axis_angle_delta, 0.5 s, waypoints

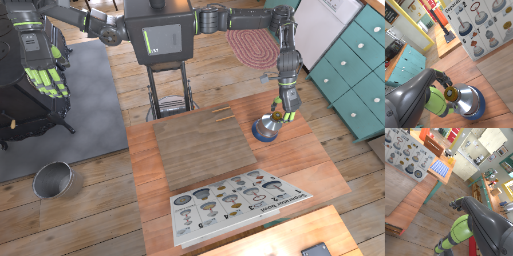R 368 -325 383, 0 0 -100, 100 0 0, 96, tips 15 -12 123, 21 106 124, 4 106 125, -13 107 122, -28 104 102. L 507 424 159, 0 -1 -100, -98 -21 0, 42, tips 15 -18 124, 24 -75 125, 6 -75 125, -10 -41 63, -22 -40 56. Base. Camera 825 -18 827, -43 10 -90, 19 98 1

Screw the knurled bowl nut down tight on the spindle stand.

right position: 0.0 0.0 0.0
left position: 0.0 0.1 0.0; rotation: 0.00 0.01 1.00 14.4; thumb: 0.0 0.0 0.0; index: 0.0 0.1 0.0; middle: 0.1 -0.1 0.0; ring: 0.0 0.0 0.3; little: 0.0 0.0 0.2
base: 0.0 0.0 0.0
